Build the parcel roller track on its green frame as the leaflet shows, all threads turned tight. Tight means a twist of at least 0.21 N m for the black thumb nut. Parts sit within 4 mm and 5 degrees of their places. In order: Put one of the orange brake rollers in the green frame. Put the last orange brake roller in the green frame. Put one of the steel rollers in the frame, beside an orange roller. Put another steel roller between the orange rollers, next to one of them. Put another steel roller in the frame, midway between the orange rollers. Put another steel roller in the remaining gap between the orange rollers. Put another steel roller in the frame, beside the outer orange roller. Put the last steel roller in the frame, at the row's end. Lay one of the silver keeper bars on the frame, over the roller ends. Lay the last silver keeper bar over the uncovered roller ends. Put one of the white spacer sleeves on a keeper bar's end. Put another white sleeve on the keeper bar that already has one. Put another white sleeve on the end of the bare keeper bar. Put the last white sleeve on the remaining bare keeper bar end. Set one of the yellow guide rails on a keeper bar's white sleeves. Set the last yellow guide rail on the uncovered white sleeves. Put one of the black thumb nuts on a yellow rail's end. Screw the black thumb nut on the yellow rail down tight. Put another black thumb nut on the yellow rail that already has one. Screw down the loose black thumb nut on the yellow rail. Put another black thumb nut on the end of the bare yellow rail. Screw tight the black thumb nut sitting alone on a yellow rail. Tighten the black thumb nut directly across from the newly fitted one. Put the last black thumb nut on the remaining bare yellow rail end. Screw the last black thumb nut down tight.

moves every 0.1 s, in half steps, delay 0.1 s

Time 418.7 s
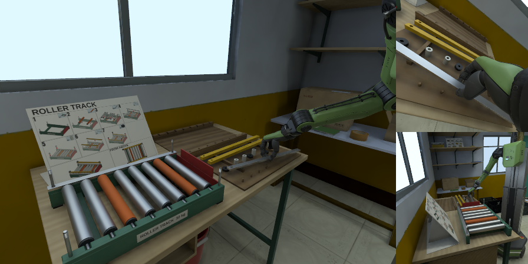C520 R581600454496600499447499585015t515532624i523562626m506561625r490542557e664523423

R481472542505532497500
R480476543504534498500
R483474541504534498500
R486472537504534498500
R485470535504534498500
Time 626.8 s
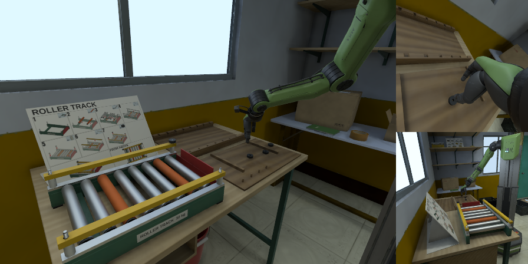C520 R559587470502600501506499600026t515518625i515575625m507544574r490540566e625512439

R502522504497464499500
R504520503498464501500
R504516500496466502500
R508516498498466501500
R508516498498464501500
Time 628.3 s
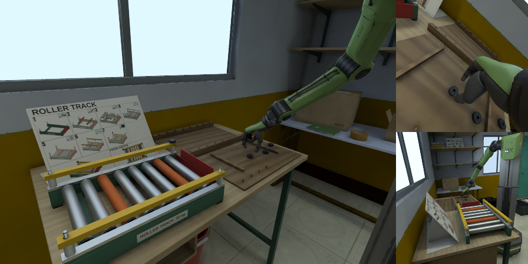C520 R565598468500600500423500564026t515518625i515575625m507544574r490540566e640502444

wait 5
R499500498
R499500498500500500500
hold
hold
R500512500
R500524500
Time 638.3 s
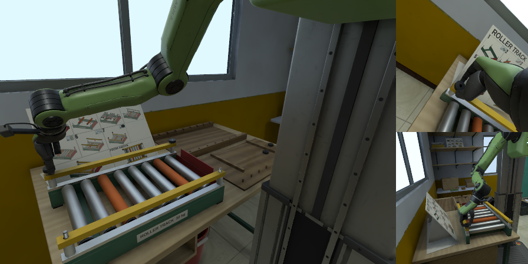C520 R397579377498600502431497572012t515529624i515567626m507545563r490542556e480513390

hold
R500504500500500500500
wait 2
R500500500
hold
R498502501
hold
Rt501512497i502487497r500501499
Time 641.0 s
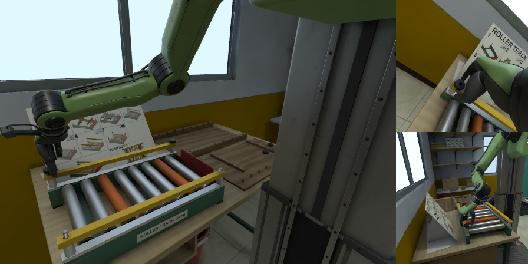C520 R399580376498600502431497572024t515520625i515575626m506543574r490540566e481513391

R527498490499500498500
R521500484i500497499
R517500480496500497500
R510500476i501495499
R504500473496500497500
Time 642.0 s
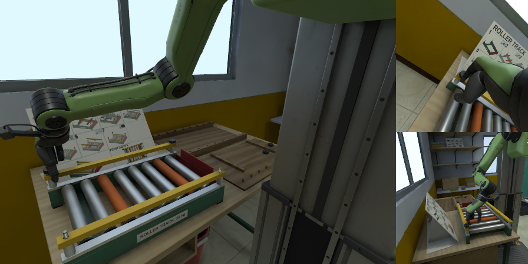C520 R404579368501600498431502572021t515520625i516568624m507543574r490540566e484515389

R476504501i500505501
R478504509502500499500i500508501
R480504517503500501500i499509501
R488504524i498511502
R495502530504500503500i498513502
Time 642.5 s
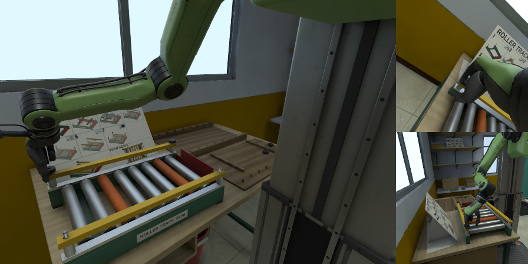C520 R398579369500600499430501572020t515520625i517567624m506543574r490540566e480515386

R505502531i497511501
R516504530503502501500i497509500
R520502521503502501500i498502499
R519500510i499498500
R519500501i500495500
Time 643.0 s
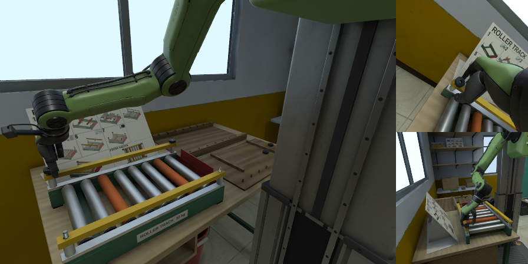C520 R401579375499600501431498572027t515520625i514580626m506543574r490540566e482513391

R520500496500500500500i501494500
R519500490497500499500i501493500
R517500484i501493499
R511498478498500496500i502492499
R505498475498500496500i502492499
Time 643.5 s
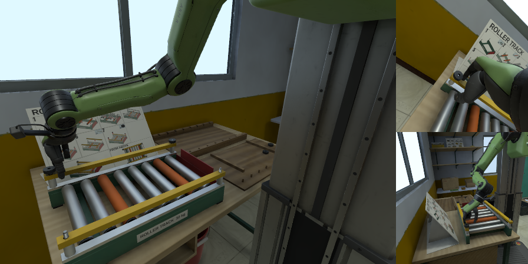C520 R406579374500600500431499572025t515520625i514577626m506543574r490540566e485513393

R497498472i502493499
R488498473497498499500
R480500479497498499500
R477502487i501501501
R478504496i500503501
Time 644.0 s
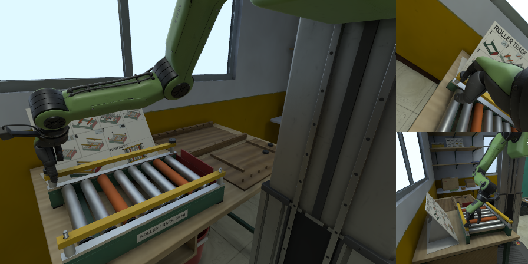C520 R404579368501600498431502572021t515520625i516568624m507543574r490540566e484515389

R479502502i499506502
R481502510i499508502
R482502517503500501500i499510501
R488504524503500501500i498511501
R495504530504500503500i498513501
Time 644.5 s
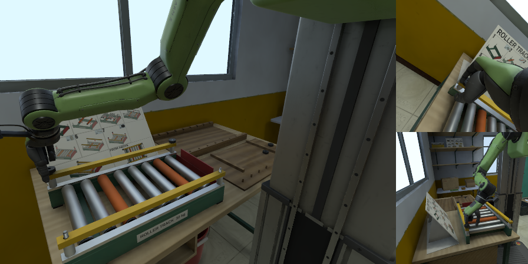C520 R398579369500600499430501572021t515520625i517568625m506543574r490540566e480515386

R508502532504502503500i497511501
R516504530i497509500
R520502521503502501500i498502499
R521500509i500497500
R521498500i501494500
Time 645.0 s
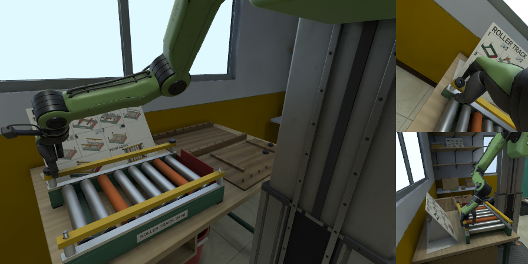C520 R401580376499600501431498572027t515520625i514580625m506543574r490540566e482513391

R520500496500500500500i501494500
R519500490i501494500
R517500484499500498500i501493499
R511500478496500497500
R504498473i502492499
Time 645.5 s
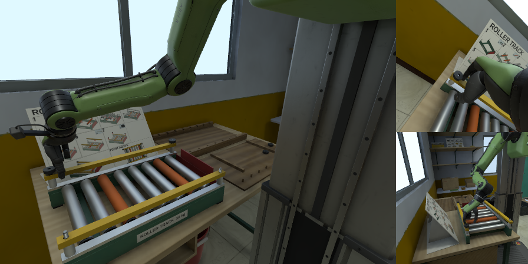C520 R405580374500600501431500573025t515520625i514577625m506543574r490540566e485513393

R497498472496498497500
R488498473i502494500
R480500479
R476502488499500498500i501501501
R478504496i500503501
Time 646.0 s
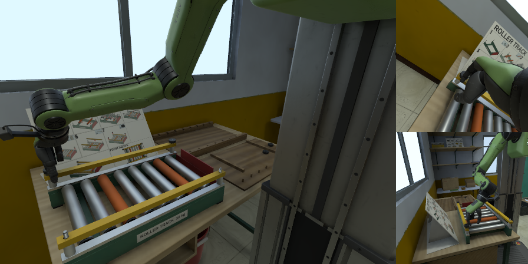C520 R403579368501600498431502572021t515520625i516568625m507543574r490540566e484515389

R479502502i499506501
R481502510501500502500i499508501
R483502518i499510501
R488502524504500503500i498511501
R497504529i498513501
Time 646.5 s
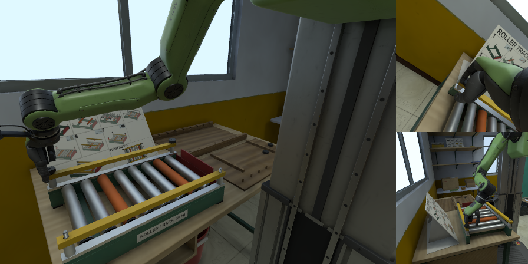C520 R398579369500600499431501572020t515520625i517567625m507543574r490540566e480515386

R507504530504502503500i497511500
R516502530i497509500
R514500518
R505500504i499498500
Ri501494500
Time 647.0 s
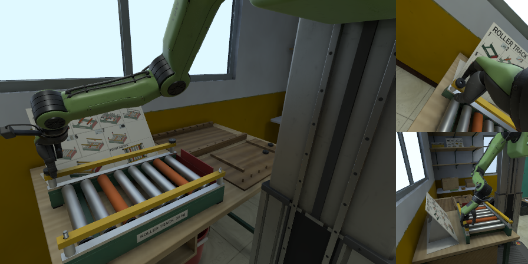C520 R399580375499600501431499572027t515520625i514581625m506543574r490540566e481513390

hold
Ri501495500
Ri501495500
R505498502i501495500
R514500504i501494500
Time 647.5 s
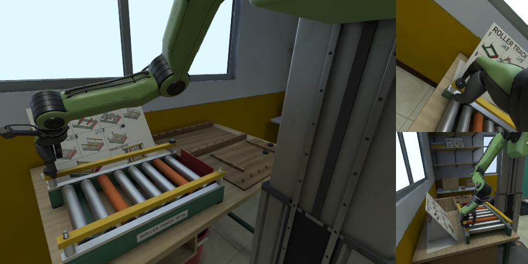C520 R399580375499600501431499573025t515520625i514577626m506543574r490540566e481513390

R522500502i501494499
R525500500500500500500i501493499
R526500493i501491499
R521498484499500498500
R516498478498500496500i501491499
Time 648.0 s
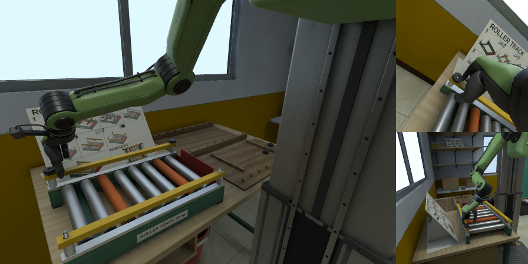C520 R404580375499600501431499573025t515520625i515576626m506543574r490540566e484513393

R507498474
R499498473496498497500
R493500474
R486500478497500499500i500501500
R481500485i499504501
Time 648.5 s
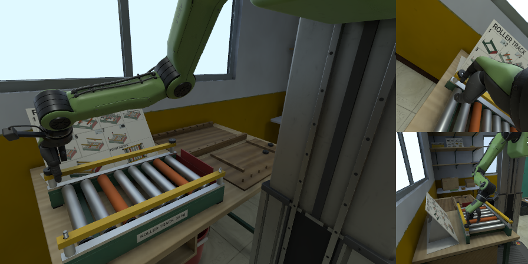C520 R405579369501600499431502572021t515520625i516568625m506543574r490540566e485514390

R480502492i499505501
R478502501i499507501
R477502508i499509501
R478502514i499511501
R484504522503500501500i499513501
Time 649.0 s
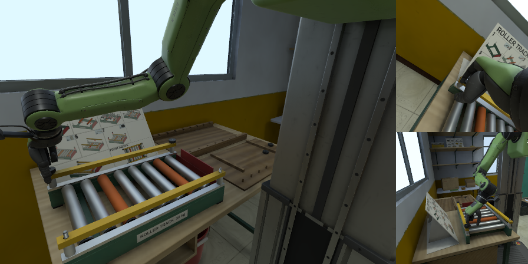C520 R400579368501600498431502572020t515520625i516566624m507543574r490540566e481515386

R493504529504500503500i498514501
R503502532i498512501
R512502532504502503500i497509501
R518502525i498503500
R518500513503500501500i499497500
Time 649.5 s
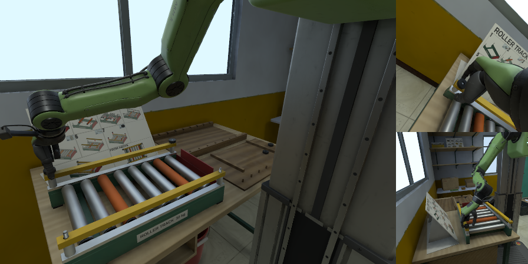C520 R399580374499600501431499572028t515520625i514582626m506543574r490540566e481514389

R521500505i501494500
R520500499500500500500i501493500
R520500494
R518498488499500498500i501495499
R517500480498500496500i501493499
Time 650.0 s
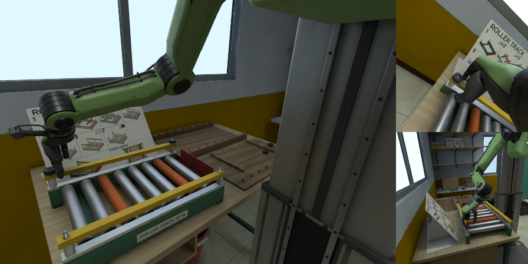C520 R404580375499600501431499572026t515520625i514578626m506543574r490540566e484513393

R509500475496500497500
R499498473i501493499
R492498472496498497500
R485500476i502496500
R478502484i502500501
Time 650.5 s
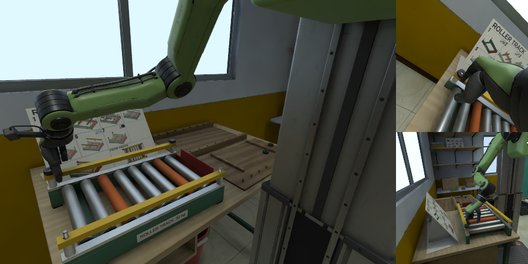C520 R406579370501600499431502572022t515520625i515569624m507543574r490540566e485514390

R475502491i501502501
R476502497i500505501
R479502507i499506501
R481502515501500502500i499508501
R484502522i499510501
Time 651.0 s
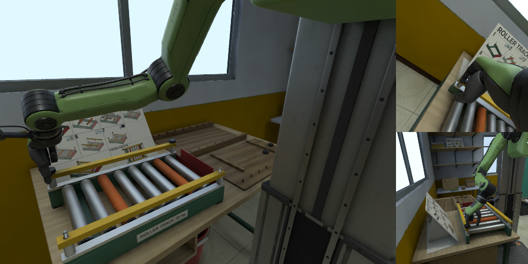C520 R400579368501600498431502572019t515520625i517566624m507543574r490540566e481515386

R492502527503502501500i498513501
R501504531504502503500i497514501
R512504532i497512501
R521502527503502501500i497506500
R523500517503500501500
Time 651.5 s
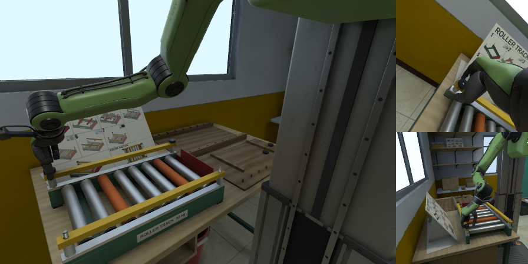C520 R399580374499600501431499572027t515520625i515581626m506543574r490540566e481514389

R521498505i500495500
R519498497500500500500i501494500
R519500492i501494500
R518500488499500498500i501495500
R516500492
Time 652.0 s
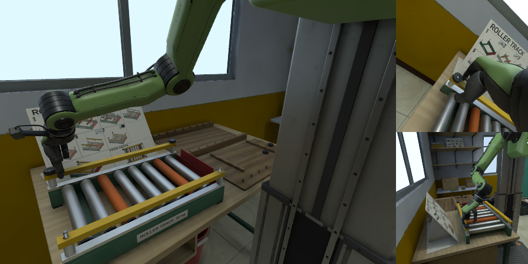C520 R404580375499600501431499572026t515520625i514578626m506543574r490540566e485513393

R515500503i501493499
R501502515501500502500i501494499
R478502523502500504500i500499500
R461502516i500502501
R453500500i500502500
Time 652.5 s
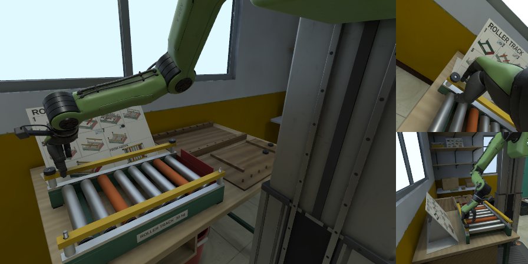C520 R403580378498600502431497572023t515520625i515572625m506543574r490540566e485512394

R463498490
R483498493
hold
hold
hold
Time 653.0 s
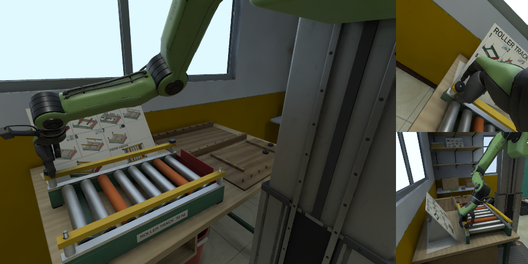C520 R397580377498600502431498572024t515520625i515574625m506543574r490540566e480513390

hold
R498500501
hold
hold
hold
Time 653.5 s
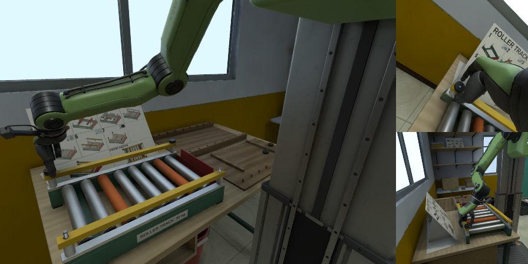C520 R397580377498600502431497572024t515520625i515574625m506543574r490540566e480513390

R492498484499500498500
R486498469497500495500
R494498463495500496500
R505500468496500497500
R515500485
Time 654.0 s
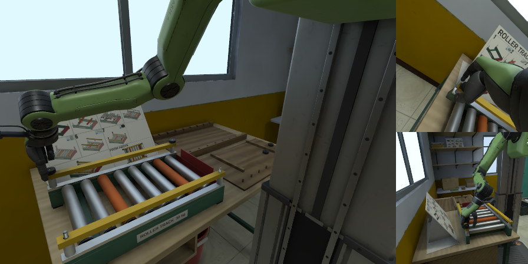C520 R396580371501600500431501572024t515520625i515574625m506543574r490540566e478515386

R518500500
R511500512501500502500
R504502520503500501500
R509502525503500501500i498499500
R516502526503502501500
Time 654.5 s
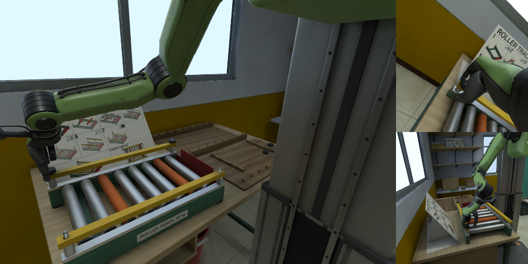C520 R397580372500600500430500572024t515520625i516574625m506543574r490540566e480514387

R522502520503502501500i498498500
R524500512
R525500505i499495500
R523500497i500494500
R521500489499500498500i500493499
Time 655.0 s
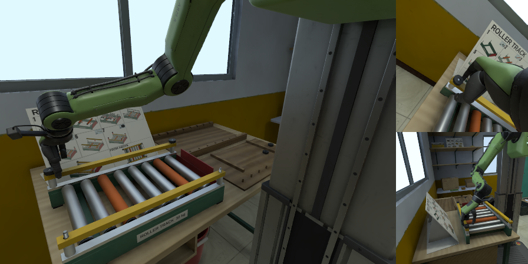C520 R402580376499600501431498572025t515520625i514577626m506543574r490540566e483513392

R517498482i501494499
R516500475496500497500i501494499
R512500467496500497500
R494498463495500496500
R472498465i501500500
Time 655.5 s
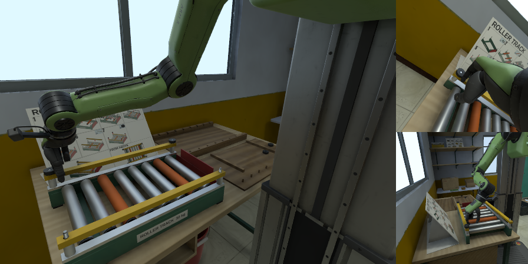C520 R407580370501600498431502572022t515520625i515570625m507543574r490540566e486514391

R458500481i500503501
R457502500
R473500517501500502500i500502500
R493500526502500504500
R501500527504500503500
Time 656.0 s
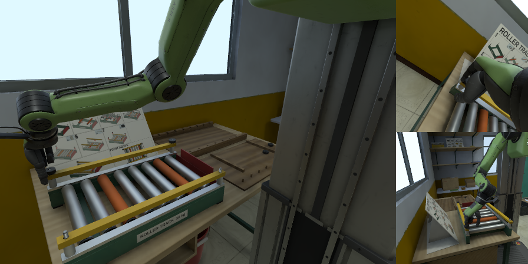C520 R398580368501600498431502572023t515520625i515572625m507543574r490540566e480516385

R501500524504500503500i499503500
R504500525
R510502527503502501500i497506501
R515502524503502501500i497503500
R517502516i498500500
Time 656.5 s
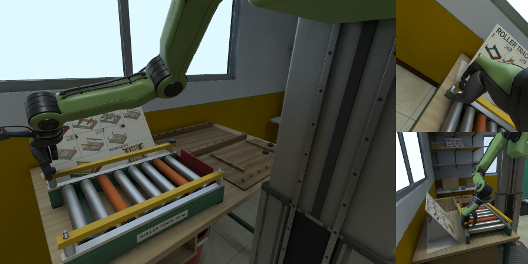C520 R398581374499600500431499572025t515520625i515577626m506543574r490540566e480514388

R514500506
R512500501i500497500
R511500499
R511500499i501496500
R511500499i501494499
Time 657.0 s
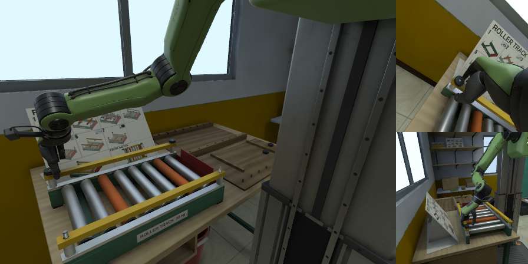C520 R401581375499600501431499572026t515520625i514578626m506543574r490540566e483513391

R510500497
Ri501493499
Ri501493499
Ri501492499
hold
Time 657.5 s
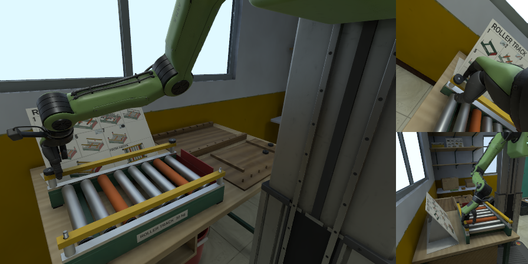C520 R402581376499600501431499572025t515520625i514577625m506543574r490540566e484513392

R502498495i502491499
hold
Ri502491499
Ri502490499
hold
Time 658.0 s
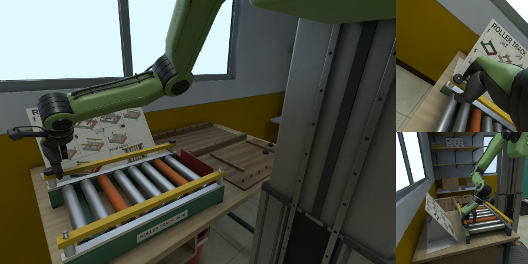C520 R402581376499600501431499573025t515520625i515576625m506543574r490540566e484513392

Ri502490499
Ri502490499
Ri502490499
Ri502490499
Ri502490499
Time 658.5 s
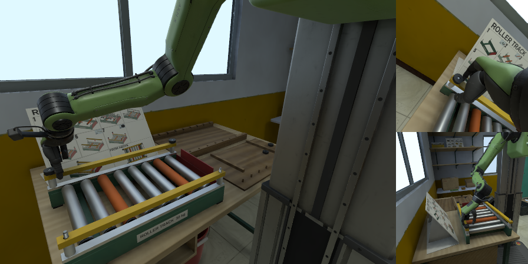C520 R403581376499600501431499573024t515520625i515575625m506543574r490540566e484513392

R499498494
R500498500501498502500
R498496510
R488496511502498504500i501491498
R476498506i500495499
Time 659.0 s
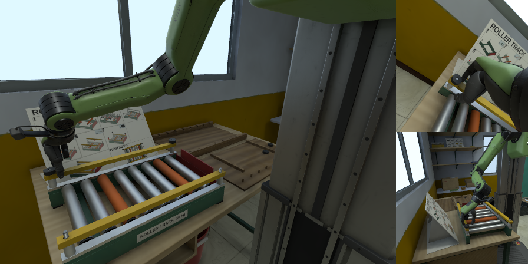C520 R402581378498600502431497572021t515520625i516568625m506543574r490540566e484512393

R470498491500500500500i500499500
R469498476498500496500i500502500
R484498474i500502500
R505500484497500499500i500501500
R518502495i500501500
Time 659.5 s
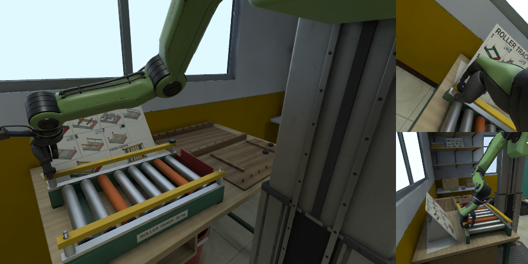C520 R396580374500600501431499572022t515520625i516571625m506543574r490540566e479514388

R519502506500500500500i500499500
R518502508
R517502502
R516502500i499494499
R513502500
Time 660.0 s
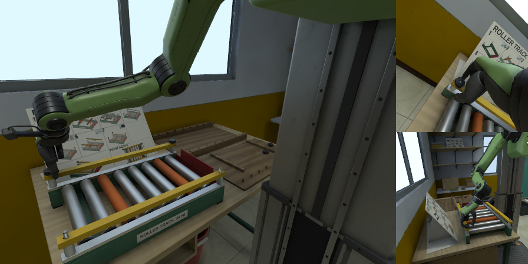C520 R400581375499600501431499572025t515520625i515577626m506543574r490540566e482513391

R512500498i500492499
R512500496i501492499
Ri501491499
R504500495
Ri501490499
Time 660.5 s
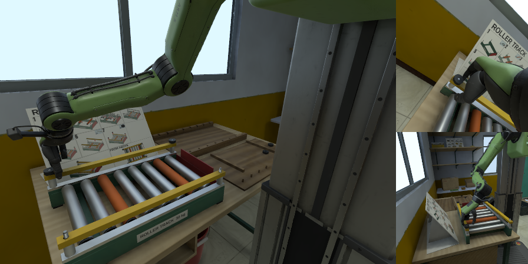C520 R402581376499600501431499572025t515520625i514577625m506543574r490540566e483513392

hold
Ri502489499
Ri502489499
Ri502489499
R504500503i502488498
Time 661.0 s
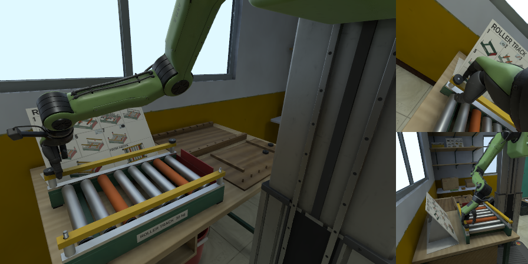C520 R402581376499600501431499572025t515520625i514576626m506543574r490540566e483513392

R504500512501500502500
R492500511
R477500508501500502500t500503500i500496500
R470500500t501505499
R474500493t501510498i500496499m500500498r500501498
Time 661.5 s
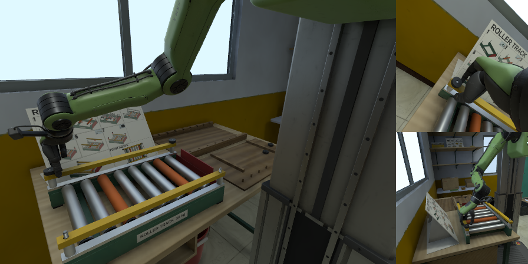C520 R399581378498600502431497572019t515521625i516567625m506543574r490540566e482512392

R484500495t500501500i499504501m499500500r500500501
R495500498500500500500i499505501m500500501r500500501
R500498500t500497501
Rt501502500i500498500
Rt500506500i500494500
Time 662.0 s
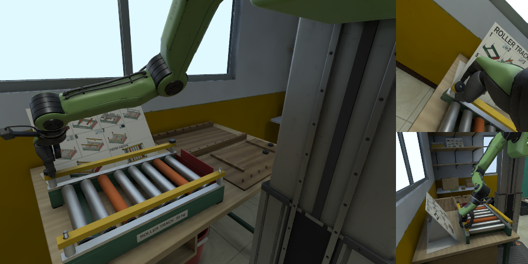C520 R397581377498600501431498572019t515523624i515571626m507543574r490540566e480513389

hold
Rt501500500i500494500
Rt501505499i501495499
Rt502519494i503483494m500500498r500500498
Rt503532488i505472487m500500497r500500497
